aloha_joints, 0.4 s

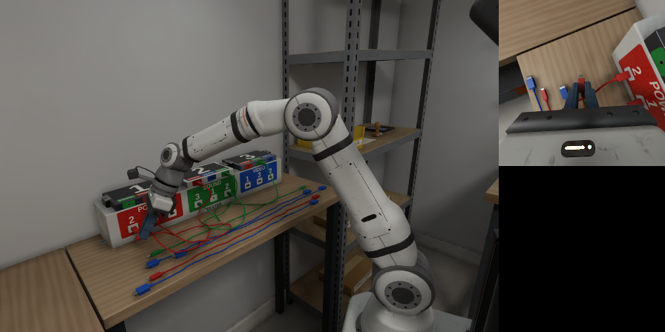R joints -4 24 91 30 48 -65, 680 126 73, 31 40 -86, 78 -62 0, 12. Torso joints 309. Camera 94 611 481, 44 -84 -31, -89 -45 -5
[-0.068, 0.426, 1.580, 0.529, 0.833, -1.128, 0.11, 0.309]

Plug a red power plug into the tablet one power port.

[-0.100, 0.321, 1.654, 0.276, 0.688, -0.524, 0.00, 0.309]
